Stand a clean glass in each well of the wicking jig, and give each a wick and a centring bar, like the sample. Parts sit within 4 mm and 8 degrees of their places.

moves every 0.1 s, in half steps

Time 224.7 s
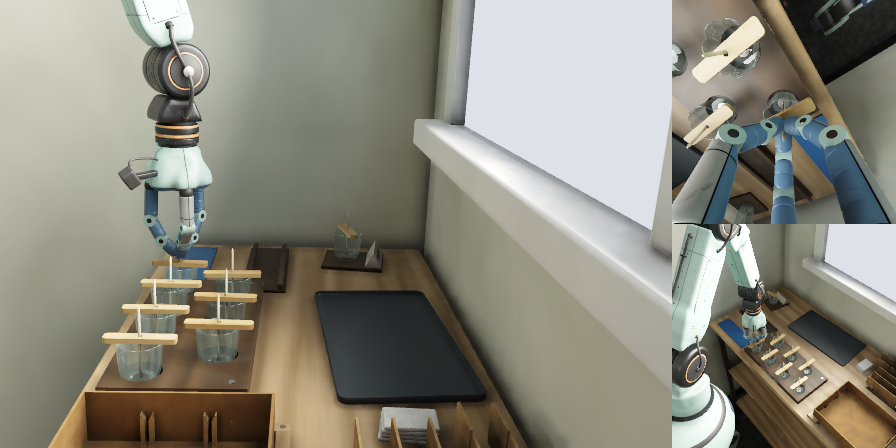C514 R445572494500600500453500588000t500493646i506503646m493504646e414430476

hold
Rt500503499i497498499m503498499
R500504500t500501500i499499500m501499500
R499504503t500499500i501501500m499501500
R497504508t500497500i503502500m497502500
R495504512t500495500i504503500m495503500
R493502512t500493500i506504500m494503500
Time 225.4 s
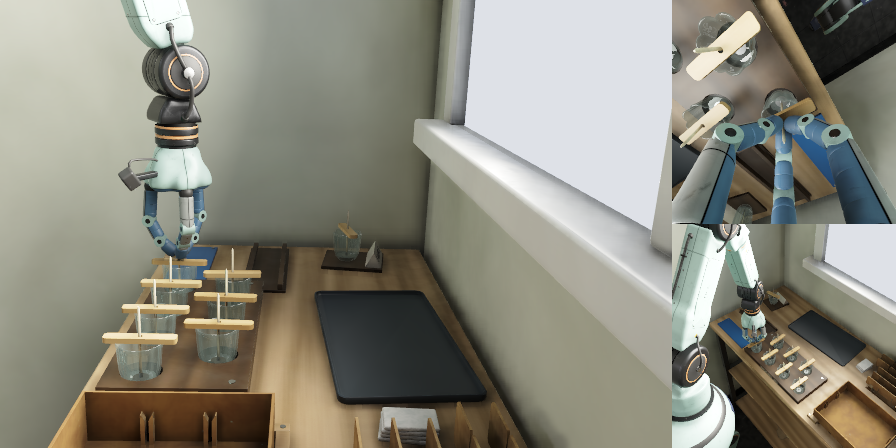C514 R444573495500600500453500588005t500489646i508505646m491505646e414430477

Rt500495500i505503500
Rt500497500
Rm499501501
Ri501500501
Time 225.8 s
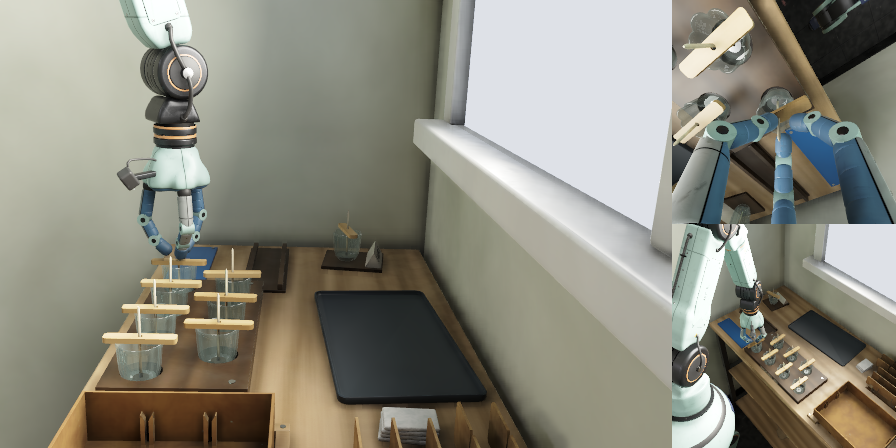C514 R444573496500600500453500588015t500484646i513508646m487507646e413430477

hold
hold
R501500497
R503500496
R503500496
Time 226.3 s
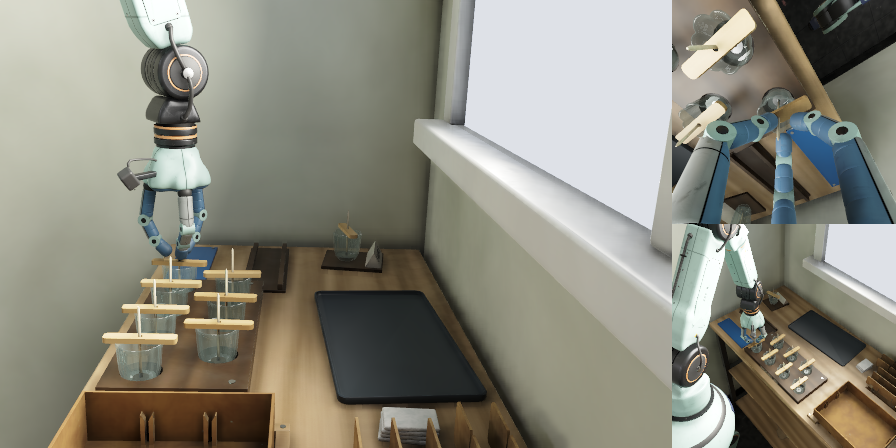C514 R444573496500600500453500588016t500484647i514508647m486508647e413430477

R503500496
R502500495
R504496494
R505490491
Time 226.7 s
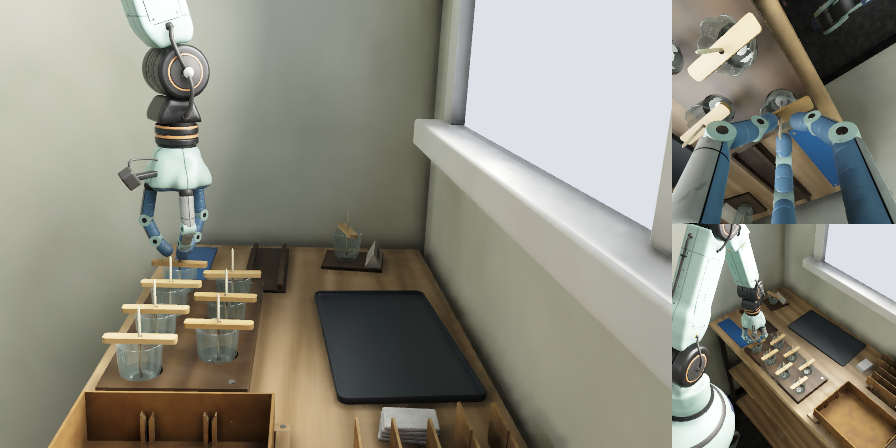C514 R445572494500600500453500588016t500484646i514508647m486508647e413430476

R504474494
R505458496
R516440492
R531432485
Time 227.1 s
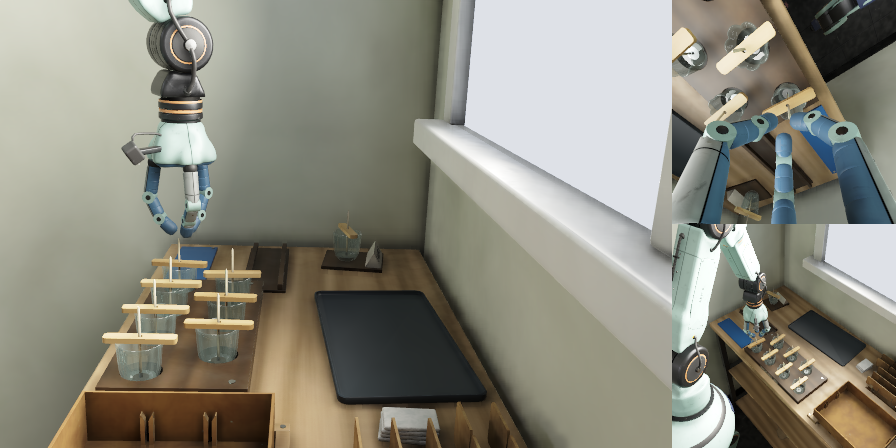C514 R447561493500600500453500588016t500484646i514508647m487508647e407426472

R550452475
R568480467
R572506465
R563522469
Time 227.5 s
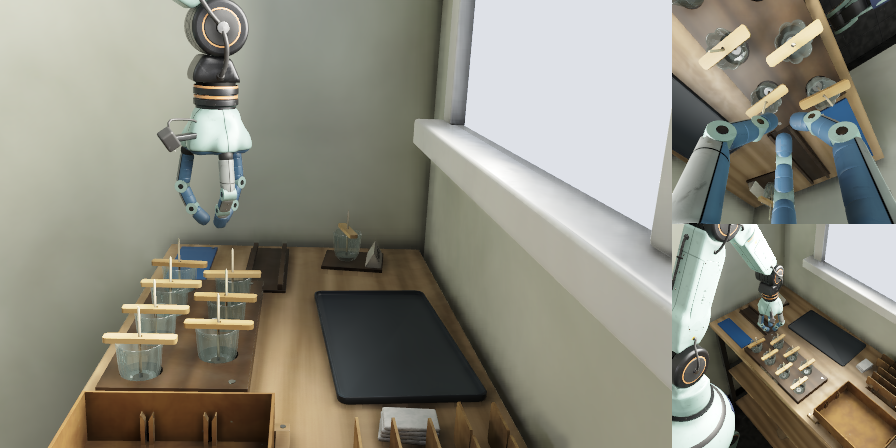C514 R461558486500600500453499588016t500484646i514508647m487508647e409426469

R543528479
R522526489
R509516496
hold
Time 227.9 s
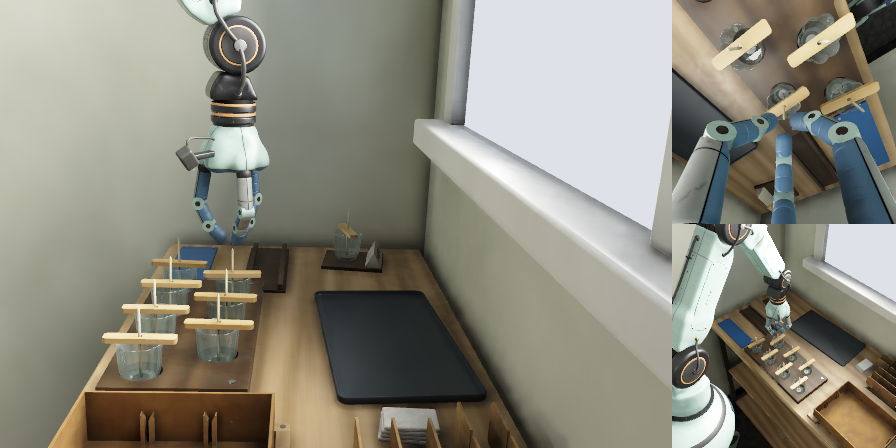C514 R465563483500600500453500588016t500484646i514508647m487508647e416430469

hold
hold
hold
R498518501
R499536503
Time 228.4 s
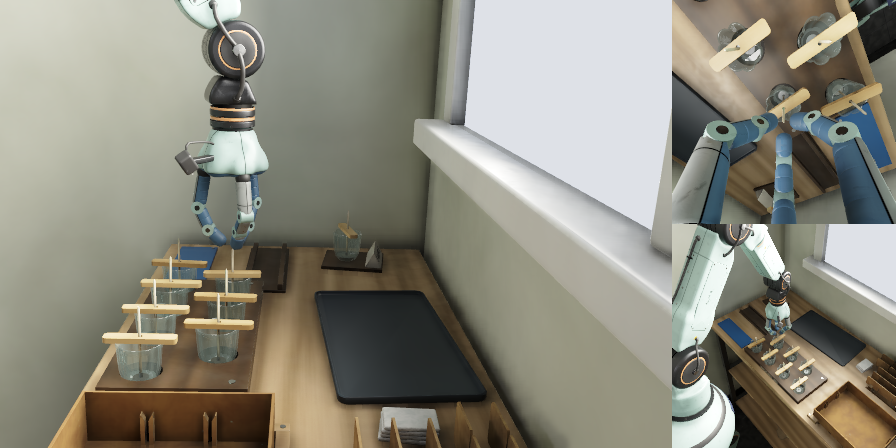C514 R465565483500600500453500588016t500484646i514508647m487508647e417431469

R501540502
R500534500
R500520500
hold
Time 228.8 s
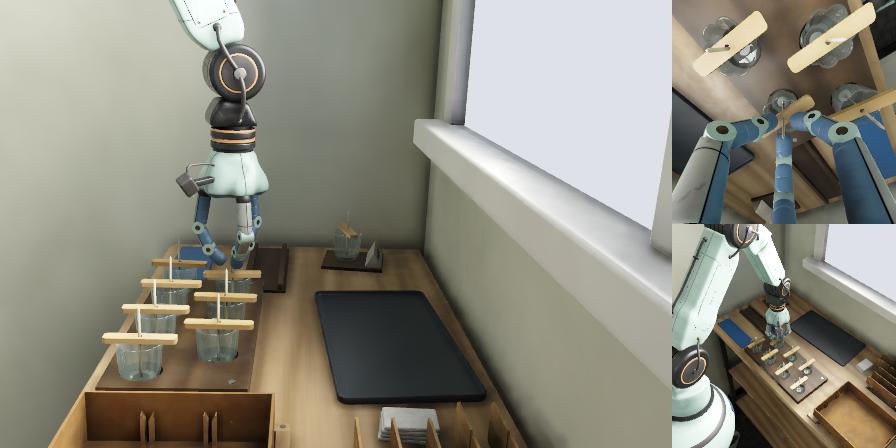C514 R465571484500600500453500588016t500484646i514508647m487508647e421435470

hold
hold
Rt500505500i495497500m505497500
hold
Rt500505500i495497500m505497500
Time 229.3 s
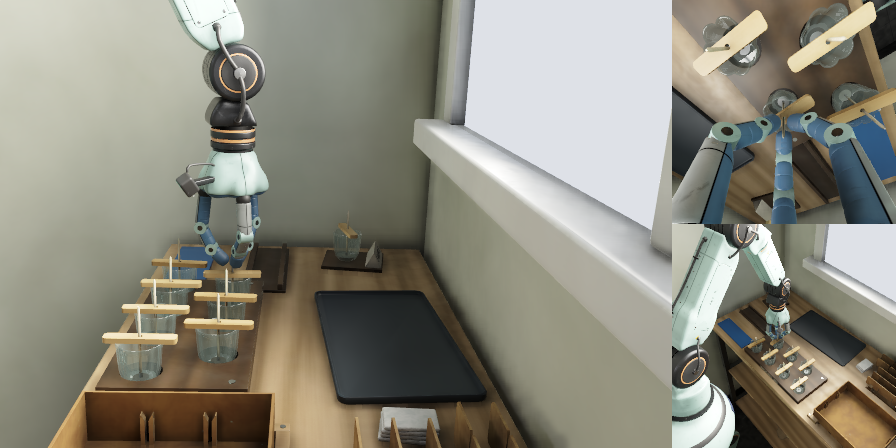C514 R465571484500600500453500588009t500487647i511506647m489506647e421435470

Rt500505500i494497499m505497499
Rt500505500i495497499m505497499
Rt500505500i495497500m505497500
Rt500501499i498498499m502499499
Rt500504497i494496496m506497496
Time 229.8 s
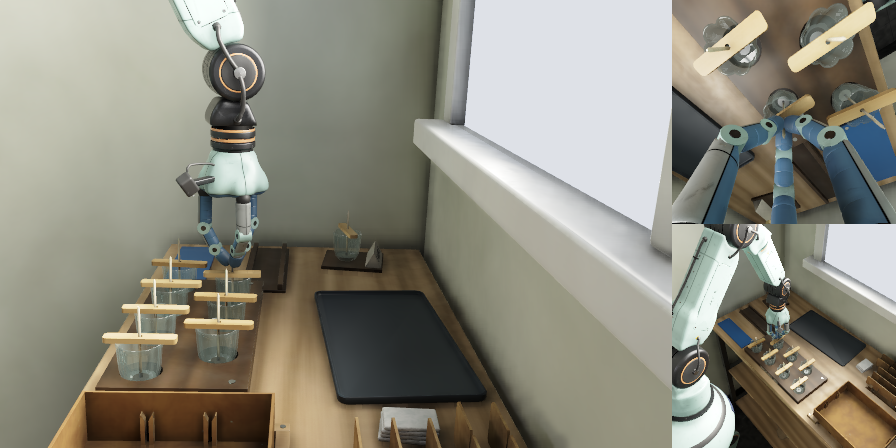C514 R465571484500600500453500588000t500492647i507504648m494504648e421435470

hold
Ri494497496m505497497
hold
hold
